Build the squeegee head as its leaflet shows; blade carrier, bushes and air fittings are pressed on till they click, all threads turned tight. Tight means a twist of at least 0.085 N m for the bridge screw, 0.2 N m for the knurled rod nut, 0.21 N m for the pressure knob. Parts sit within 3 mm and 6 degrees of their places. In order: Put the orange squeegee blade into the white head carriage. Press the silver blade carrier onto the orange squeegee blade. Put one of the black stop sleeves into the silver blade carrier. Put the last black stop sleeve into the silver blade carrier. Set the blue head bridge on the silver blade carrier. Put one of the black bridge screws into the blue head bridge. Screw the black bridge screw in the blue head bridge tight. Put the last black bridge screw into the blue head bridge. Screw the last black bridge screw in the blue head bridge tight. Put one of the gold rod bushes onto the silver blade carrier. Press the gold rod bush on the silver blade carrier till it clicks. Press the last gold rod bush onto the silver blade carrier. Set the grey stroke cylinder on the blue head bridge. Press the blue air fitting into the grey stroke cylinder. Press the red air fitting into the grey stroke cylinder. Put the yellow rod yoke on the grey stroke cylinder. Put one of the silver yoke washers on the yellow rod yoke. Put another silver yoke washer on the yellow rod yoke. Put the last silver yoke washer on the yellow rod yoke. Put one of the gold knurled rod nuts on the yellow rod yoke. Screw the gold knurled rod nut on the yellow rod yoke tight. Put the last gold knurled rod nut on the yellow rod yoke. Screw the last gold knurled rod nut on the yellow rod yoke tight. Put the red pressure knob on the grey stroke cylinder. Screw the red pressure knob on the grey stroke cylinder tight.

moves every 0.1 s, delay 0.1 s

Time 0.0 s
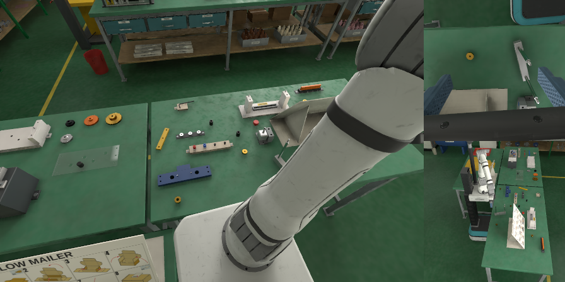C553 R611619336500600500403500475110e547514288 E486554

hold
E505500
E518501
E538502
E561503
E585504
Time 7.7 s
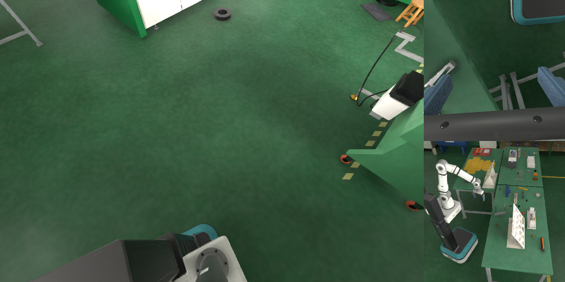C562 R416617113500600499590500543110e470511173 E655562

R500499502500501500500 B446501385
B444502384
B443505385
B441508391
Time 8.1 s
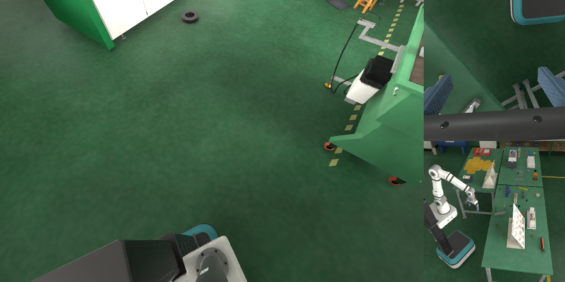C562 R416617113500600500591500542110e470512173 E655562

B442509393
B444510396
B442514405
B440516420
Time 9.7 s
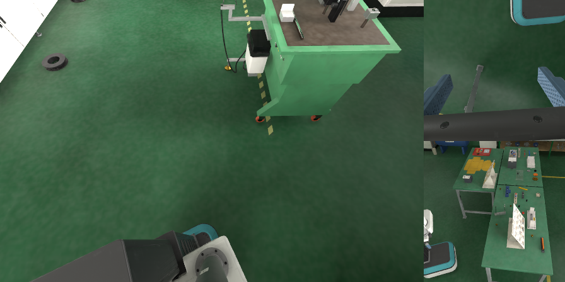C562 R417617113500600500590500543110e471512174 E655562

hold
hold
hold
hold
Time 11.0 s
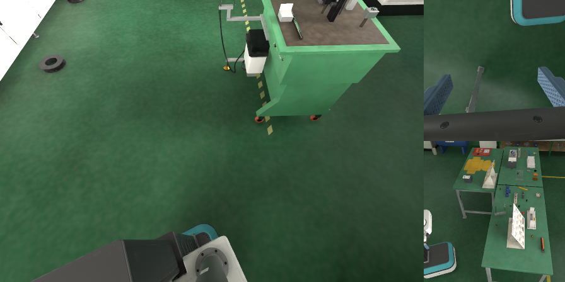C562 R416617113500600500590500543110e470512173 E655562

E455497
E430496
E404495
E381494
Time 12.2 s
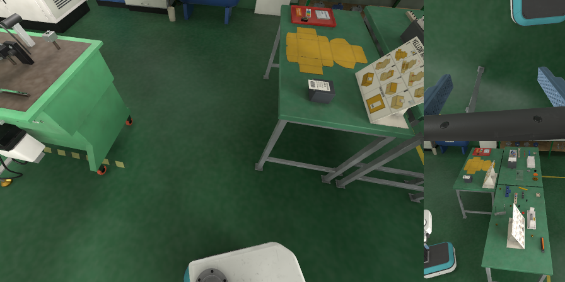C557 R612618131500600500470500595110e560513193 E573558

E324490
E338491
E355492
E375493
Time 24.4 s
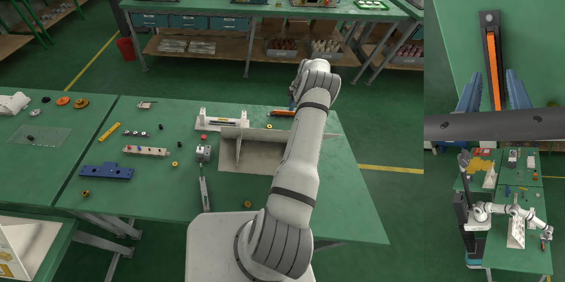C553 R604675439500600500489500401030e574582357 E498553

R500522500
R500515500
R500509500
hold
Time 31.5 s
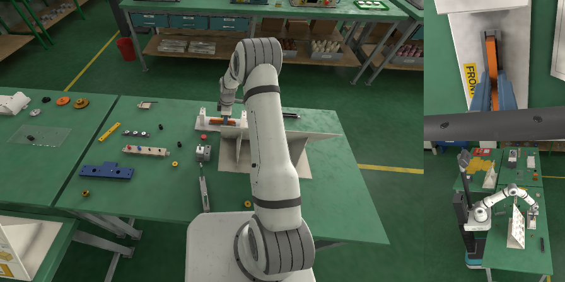C553 R517682419500600500490500401008e527559353 E498553

hold
hold
R500502500500500500524
hold
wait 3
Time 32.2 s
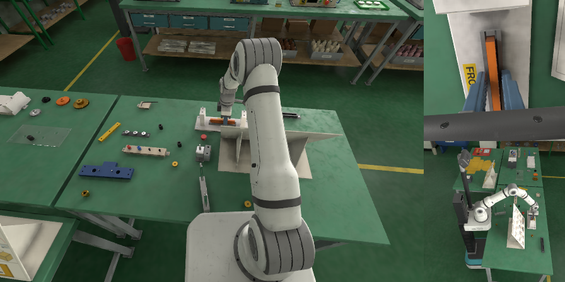C553 R517683419500600500490500401023e527559353 E498553

hold
R500499500
R500498500
R500494499
R500488499
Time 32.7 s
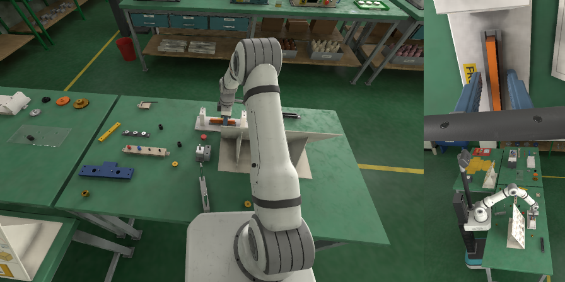C553 R517682419500600500490500401032e527559353 E498553

R499480499
R499474499
R496468495
R491465489500499500500
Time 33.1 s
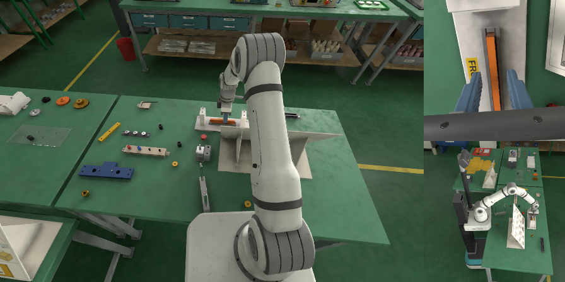C553 R517675419500600500490500401032e528554350 E498553

R484463479500498500500
R478463471500496500500
R473463464500496500500
R470463460500495500500
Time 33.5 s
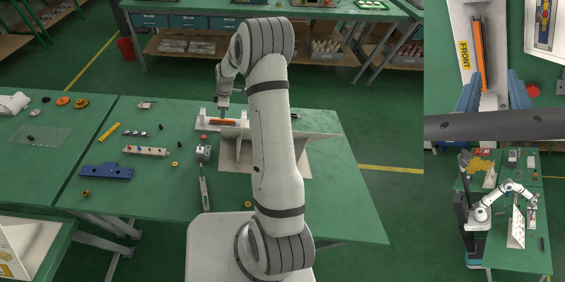C553 R511661411500600501493501400032e526543340 E498553

R469463459499495500500
R469463459499495500500
R470466458499495500500
R473470456500495500500
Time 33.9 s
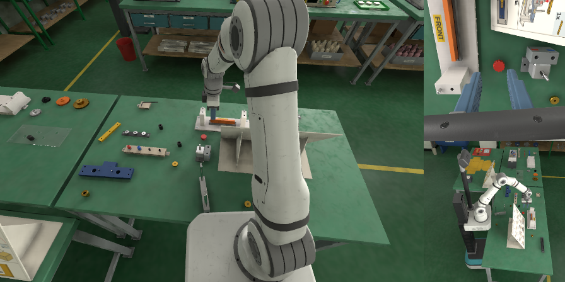C553 R500646395500600501499501400032e522530324 E498553

R479478452499495500500
R486488447499495500500
R493498443499495500500
R497505440500495500500
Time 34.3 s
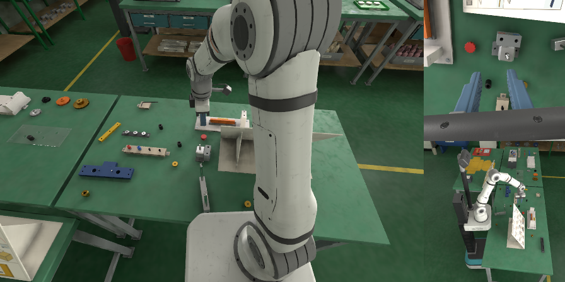C553 R491637376500600501506501400032e521522308 E498553

R500508439500496501500
R501509440499496501500
R501509445499496500500
R501508453499496500500
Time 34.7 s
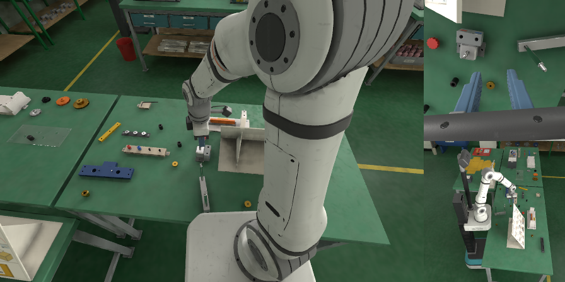C553 R491640352500600501512501401032e525516294 E498553

R501505466499497500500
R501503481
R500501492
R499501497
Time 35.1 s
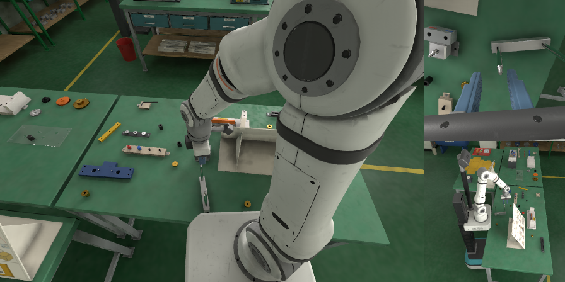C553 R492642337500600501517501401032e527514286 E498553

R500500499500500500500
hold
hold
R499504500
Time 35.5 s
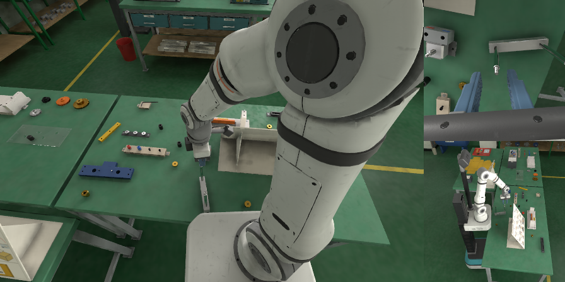C553 R492642336500600500517501401032e527514285 E498553

R498510498
R498521497
R498528497
R499532498
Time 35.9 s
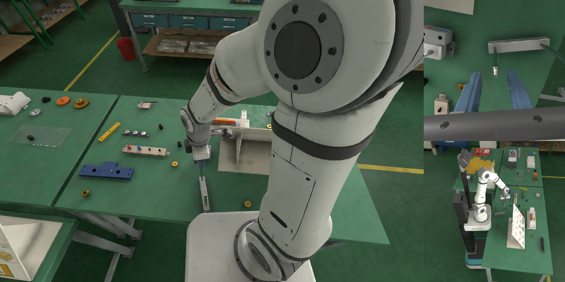C553 R491646336500600501517501401032e525515288 E498553

R499530499
R500528499
R500526499
R501519500
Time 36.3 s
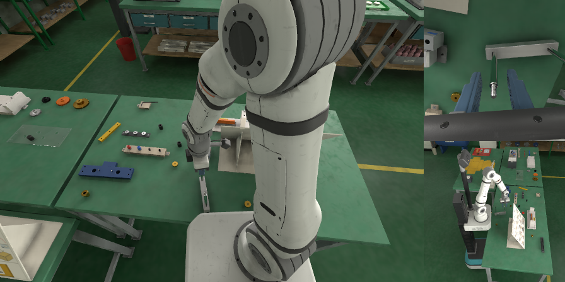C553 R491659335500600500517500401032e518519298 E498553

R500511500
R500504500
hold
hold
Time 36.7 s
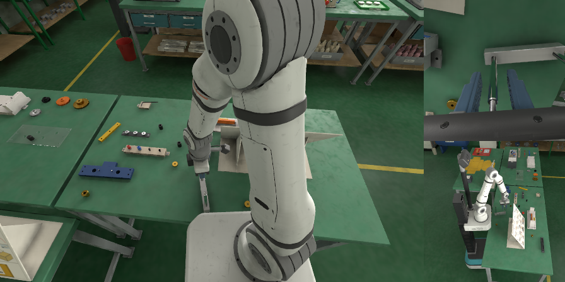C553 R491664335500600500517500401032e514521303 E498553

R500500500500500500468
hold
hold
hold
hold
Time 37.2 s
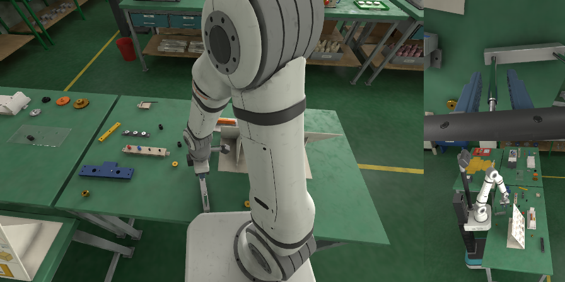C553 R491664335500600500517500401030e514521303 E498553

hold
hold
hold
hold
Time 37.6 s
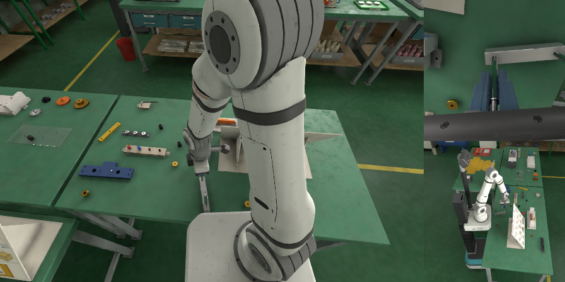C553 R491664335500600500517500401010e514521303 E498553

R501498500
R501496500
R500489501
R500482503500502500500
R501473512499507500500
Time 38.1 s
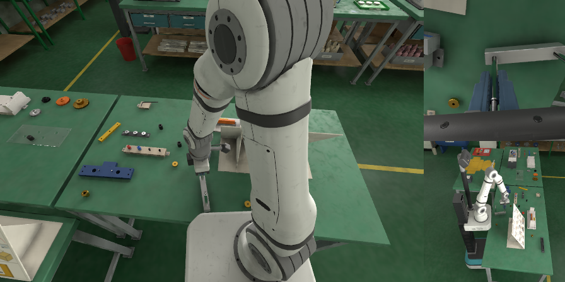C553 R491662335500600501517501401010e515520302 E498553

R503467522499513500500
R504464535500521500500
R505464545500528500500
R505463552500531500500
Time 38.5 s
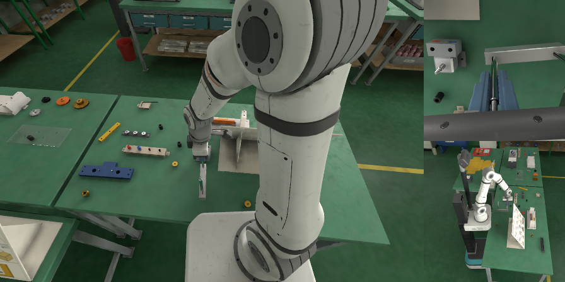C553 R492649346500600501495501400010e521517297 E498553

R505463554500532500500
R506464555501533500500
R507464554500533500500
R511469554500533500500
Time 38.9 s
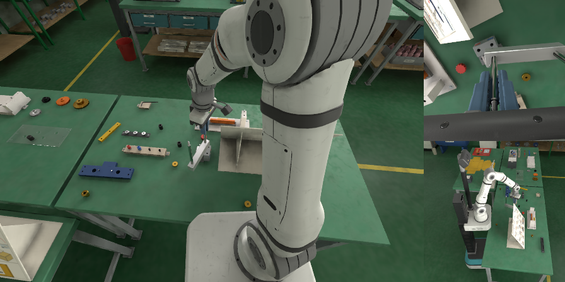C553 R494635367500600501451501413010e524518300 E498553

R516476553500533500500
R525487551500533500500
R533496549500533501500
R540504548500533501500
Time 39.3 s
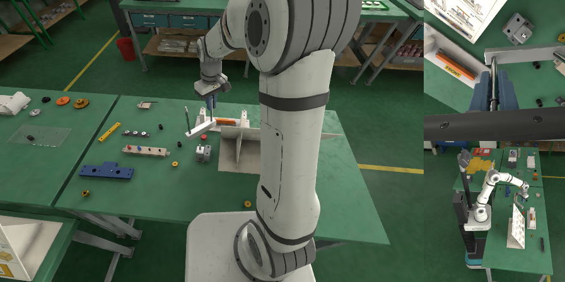C553 R501627389500600500417500444010e525522310 E498553

R543507548500533500500
R544510546500532500500
R541511543500531500500
R534515535500525501500
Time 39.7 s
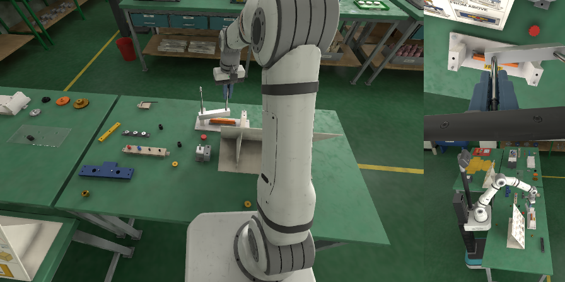C553 R518630408500600500401500486010e530529324 E498553

R524518526500518501500
R513519515501510501500
R506517507501505500500
R501511501
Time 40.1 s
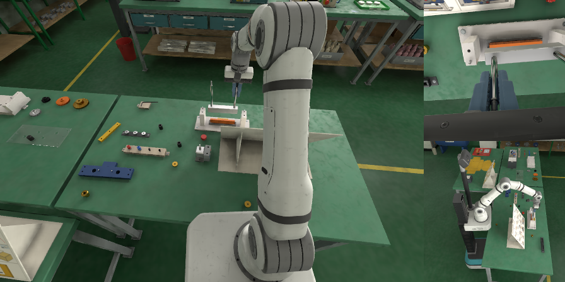C553 R527638418500600500400500510010e534537334 E498553

R499505499
R499501499
hold
hold
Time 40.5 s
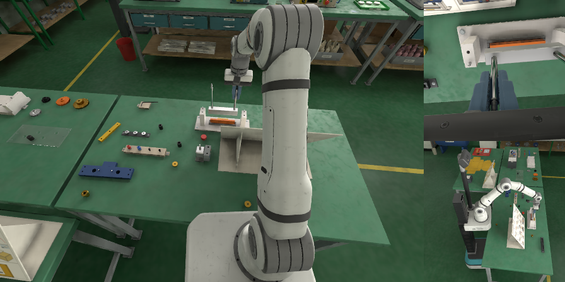C553 R527640418501600500401501510010e534538336 E498553

hold
R500504499500500502500
R500510499
R501519499
R501522500
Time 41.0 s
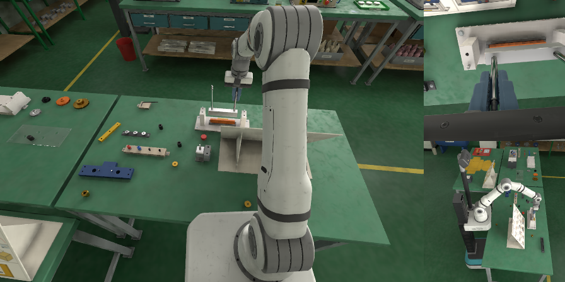C553 R527644418499600500401499510010e534539337 E498553

R501520500
R500514500
R500509499
R499508499
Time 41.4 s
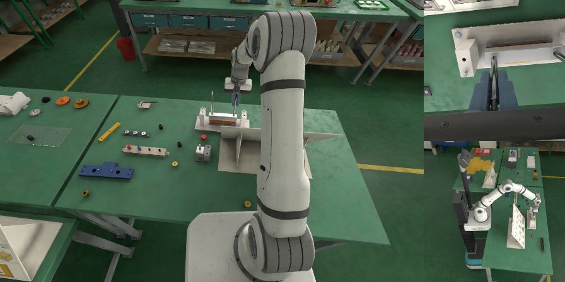C553 R527651418500600500401500510010e534542340 E498553

R500509499
R500509500
R500507500
R499504500500499501500
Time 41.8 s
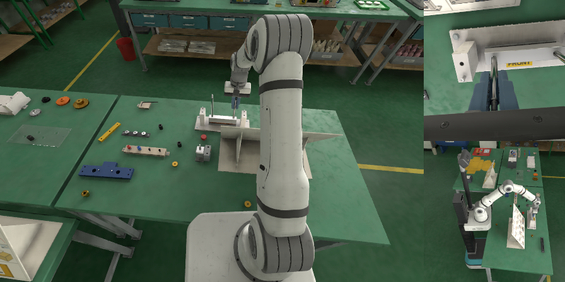C553 R527656418500600500401500510010e534543341 E498553

hold
R500501499500500501500
hold
hold
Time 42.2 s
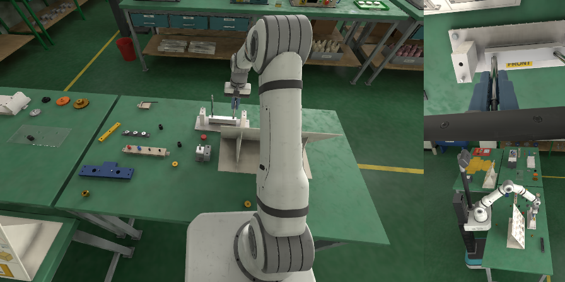C553 R527656418499600500400499510010e534544342 E498553

hold
R499504500
R499507500
R499511500
R499513500
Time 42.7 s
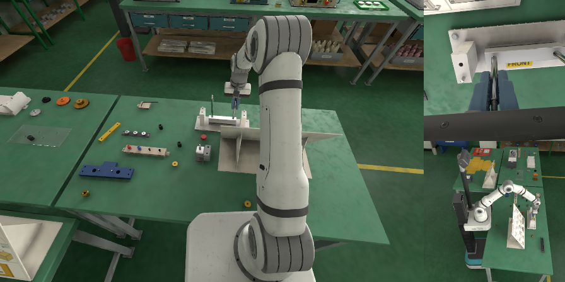C553 R527656418499600500401499510010e534544343 E498553

R499513500
hold
R499508499
R499504499
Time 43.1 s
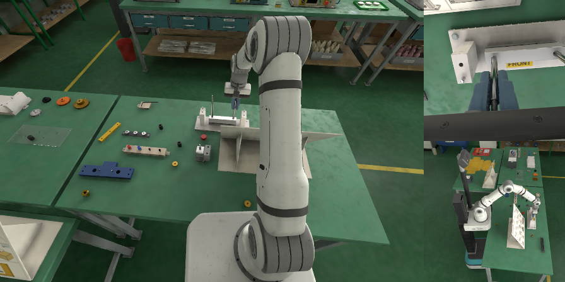C553 R527657419499600501401499510010e534544343 E498553

R499499500
R499494500
R499487500
R500481499
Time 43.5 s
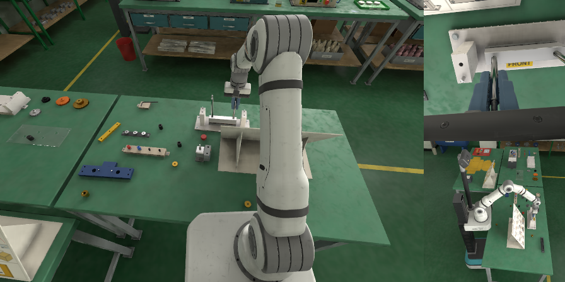C553 R527656418500600500401500510010e534544341 E498553

R500479499
R500481500
R500485501
R500489500
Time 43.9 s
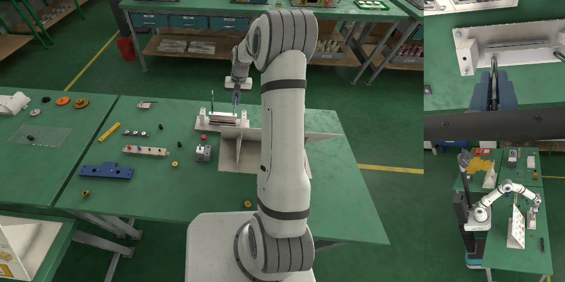C553 R527648418499600500400499510010e534541339 E498553

R500493499
hold
hold
hold
R500503499
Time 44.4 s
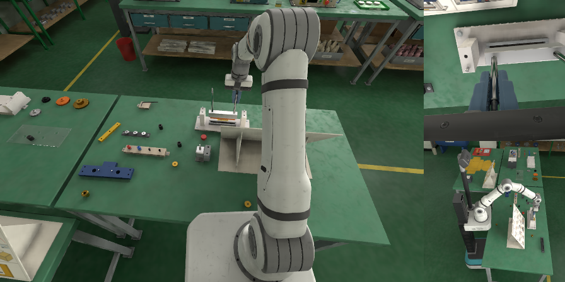C553 R527647418499600500401499510010e534540338 E498553

R500508499
R500512499
R500512500
R500510500
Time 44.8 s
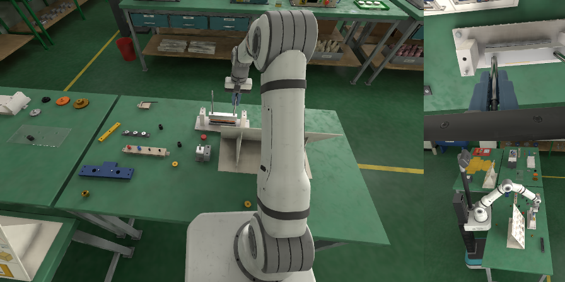C553 R527651418499600500401499510010e534541339 E498553

R500508500
R499508499
R499509499
R499507499
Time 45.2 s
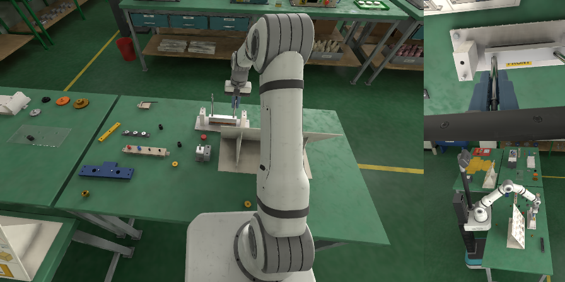C553 R527655418499600500401499510010e534543341 E498553

R500505500
hold
hold
R499503499500500500530
hold
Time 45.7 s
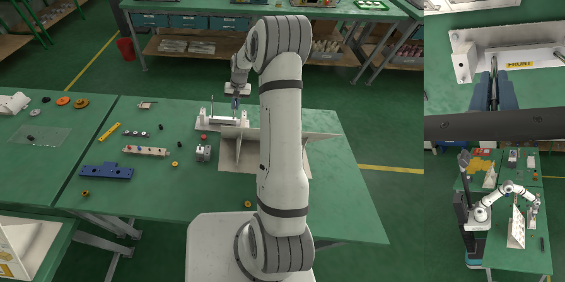C553 R527656418499600500401499510010e534544342 E498553

hold
R500503500
hold
hold
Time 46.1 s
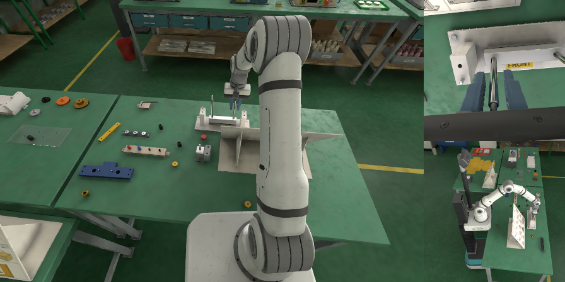C553 R527657418499600500401499510028e534544342 E498553

hold
hold
R500499500
R500498500
R500496500
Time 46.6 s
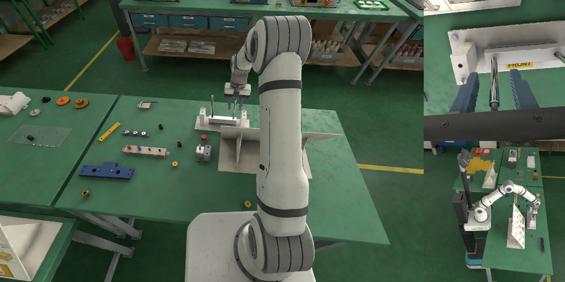C553 R527657418499600500401499510040e534544342 E498553

R500491500
R500485500
R500475500
R500467499
